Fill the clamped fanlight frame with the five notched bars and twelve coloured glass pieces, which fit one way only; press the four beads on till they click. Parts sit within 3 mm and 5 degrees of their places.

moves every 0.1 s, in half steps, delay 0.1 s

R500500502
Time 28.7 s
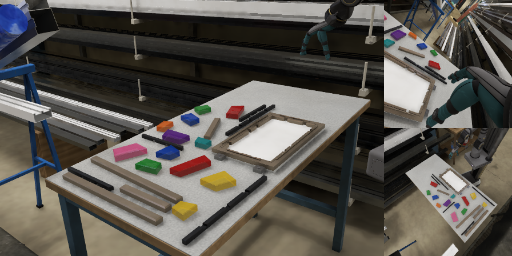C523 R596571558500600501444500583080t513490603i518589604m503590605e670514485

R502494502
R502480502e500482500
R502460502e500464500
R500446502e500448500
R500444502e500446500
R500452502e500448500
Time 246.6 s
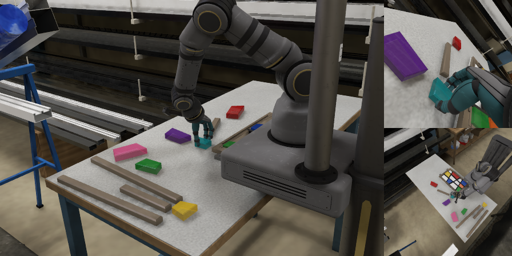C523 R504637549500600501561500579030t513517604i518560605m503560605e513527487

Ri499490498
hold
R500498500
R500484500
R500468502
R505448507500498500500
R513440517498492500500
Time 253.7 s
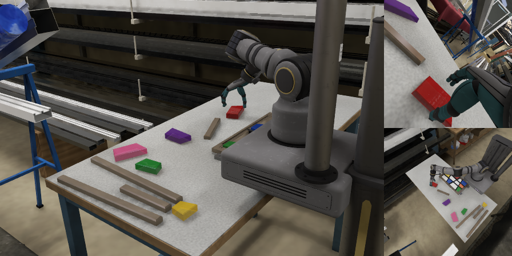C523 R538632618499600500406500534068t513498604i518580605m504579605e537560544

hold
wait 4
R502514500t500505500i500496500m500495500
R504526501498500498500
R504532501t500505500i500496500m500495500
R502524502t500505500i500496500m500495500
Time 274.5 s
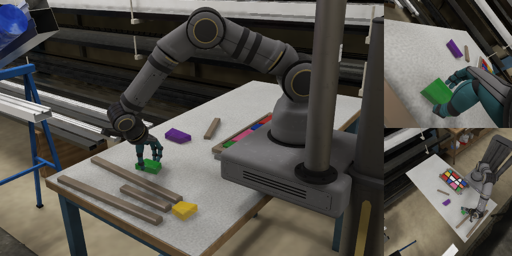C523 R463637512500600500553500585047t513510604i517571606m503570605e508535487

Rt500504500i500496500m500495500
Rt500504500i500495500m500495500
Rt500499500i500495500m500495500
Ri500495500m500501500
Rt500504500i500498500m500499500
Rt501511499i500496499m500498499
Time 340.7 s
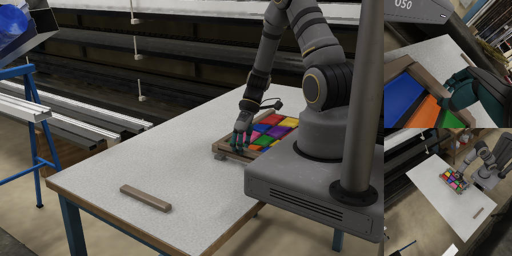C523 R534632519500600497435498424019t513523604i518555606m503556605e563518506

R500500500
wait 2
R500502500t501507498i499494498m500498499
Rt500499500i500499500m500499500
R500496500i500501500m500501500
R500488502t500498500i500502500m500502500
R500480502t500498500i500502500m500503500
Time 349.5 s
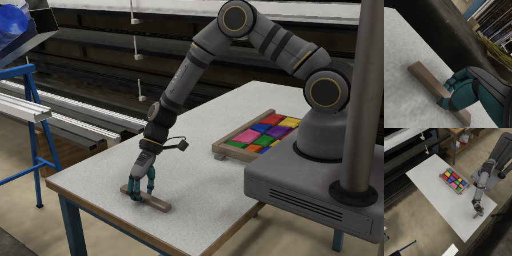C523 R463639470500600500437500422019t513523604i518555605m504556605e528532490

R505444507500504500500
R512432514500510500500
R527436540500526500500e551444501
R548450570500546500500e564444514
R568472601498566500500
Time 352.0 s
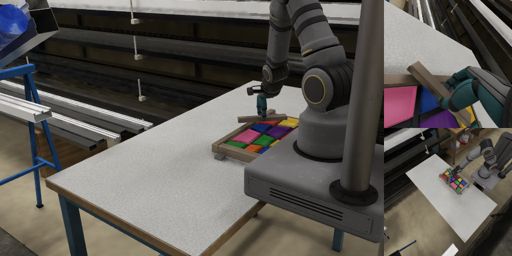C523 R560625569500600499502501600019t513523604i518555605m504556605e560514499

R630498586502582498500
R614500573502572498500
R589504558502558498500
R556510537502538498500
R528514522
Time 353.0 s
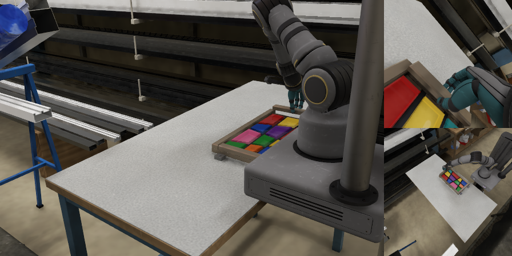C523 R591628588500600499563500578019t513523604i518555605m504556605e551530512

hold
hold
hold
R498498500
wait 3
R501512496504500499500
R503522494508500500500
R503526494
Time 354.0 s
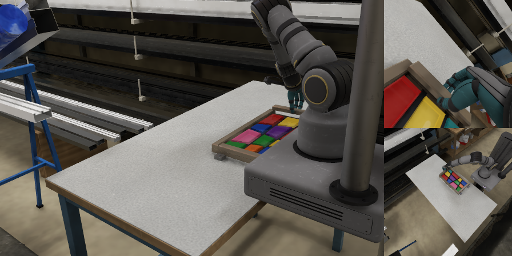C523 R590629587500600502563499578019t513523604i518555605m504556605e550531512

R502518498
R500512498
R500506500
R500504500
hold
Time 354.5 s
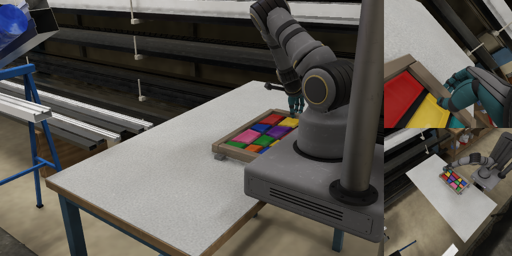C523 R591632587500600503563497578019t513523604i518555605m504556605e550532513

hold
R500502500t501506499i500496499m500497499
Rt499500500i500499500m500499500
R500490500t500499500i500501500m500501500
R500480500t500498500i500502500m500502500
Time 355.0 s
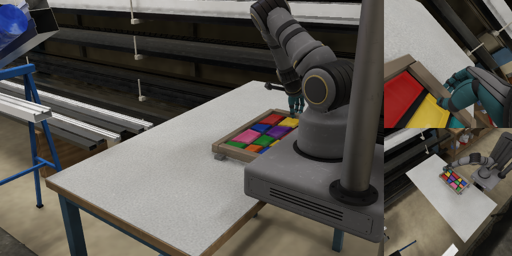C523 R591632587500600503563498578021t513522604i518556605m504556605e551532513

R500474502t500498500i500502500m500503500
R500480500t500498500i500502500
R498488500i500502500m500502500
hold
Rt500499500i500501500
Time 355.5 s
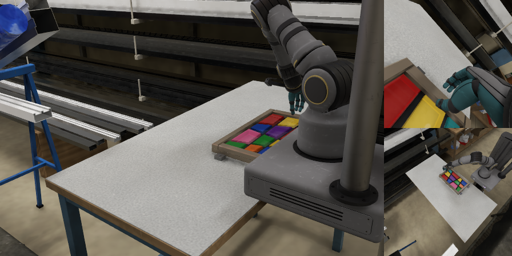C523 R591628587500600503563497578027t513520604i518559605m504559605e551530511

Rt500499500
hold
Rt500503500i500497500m500497500
R502500502496498499500t500505500i500495500m500495500
R501502504494498501500i500495500m500495500
R501504504494500501500t500504500i500495500m500495500
Rt500503500i500495500m500495500
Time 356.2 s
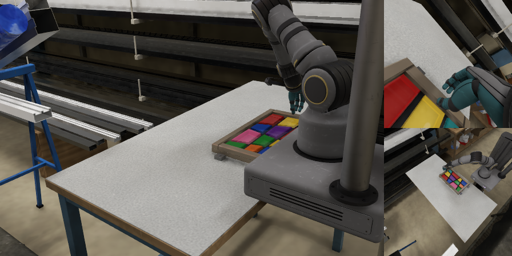C523 R591628587500600501562499578018t513523604i518555605m504555605e551530512

R500504502t500503500i500495500m500495500
R500504500t500504500i500495500m500495500
Rt500504500i500495500m500495500
R500504500t500504500i500494500m500495500
R500510500t500504500i500494500m500495500
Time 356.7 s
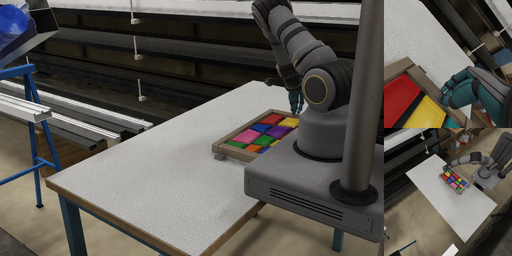C523 R591629587500600500563500578006t513529604i518547606m504547606e551531512

R498518500t500504500m500495500
R498522500t500504500
R498526498t500501500i500498500m500499500
Rt500506498i499495498m500499499
Rt501507497
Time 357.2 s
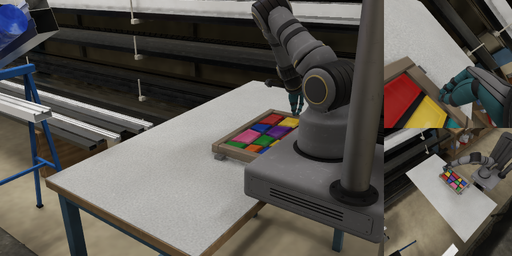C523 R591630588500600501563499578000t513530605i518542605m504542605e552531513

R498514498
R498502498
R499486496
R498472498
R500472500t501506499
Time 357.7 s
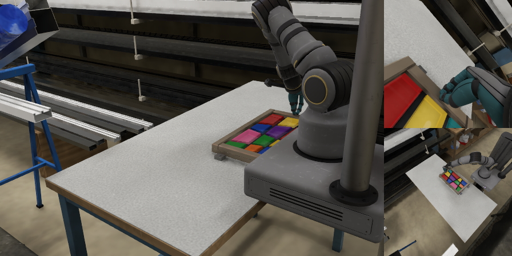C523 R591629587500600500563500578000t513533603i517541605m504542604e551530512

R500482500t501506498i500495498m500499499
Rt501507498
Rt501508497i499494497m500498499
Rt501509497i499493497
hold
R498490502t501501499i500502500m500506501
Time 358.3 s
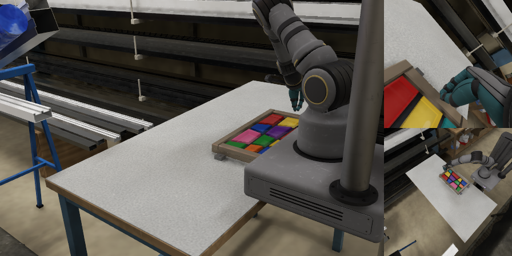C523 R591626587500600500563500578000t512535603i517541605m504541604e552529511

R500476500t501485501i501517502m500517502
R505454495t501475501i501529501m500526501
R517438487t500476501i500525500m500519501
R536424470m500514500
R557414456
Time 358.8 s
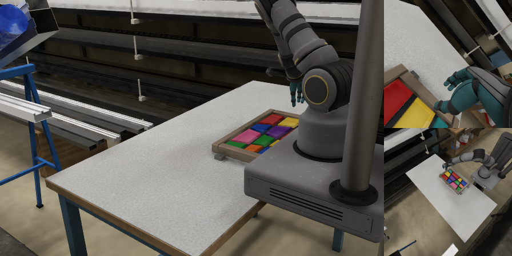C523 R593617586500600500563500578045t512510605i518569606m503567606e553522506

R568414444
R567418446
R551434459
R533450474
R514472488
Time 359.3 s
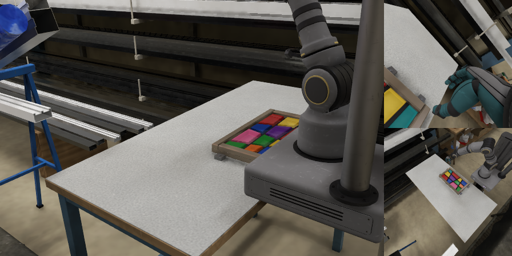C523 R606601575500600501563500578050t512508604i518570606m503570605e562511495

R505486497
R500496500
hold
hold
hold
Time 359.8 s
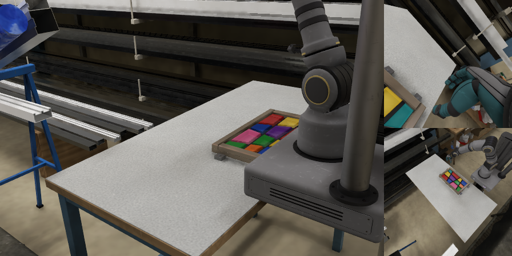C523 R606599575500600500563500578050t512508604i518570606m503570605e563510493

hold
hold
hold
hold
hold
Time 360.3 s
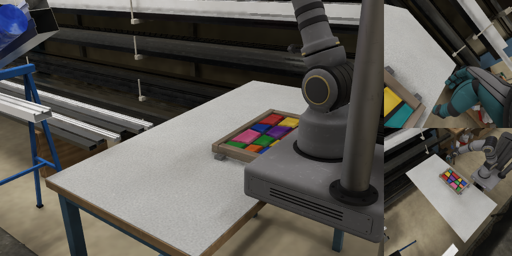C523 R606599575500600500563500578050t512508604i518570606m503570605e563510493

done
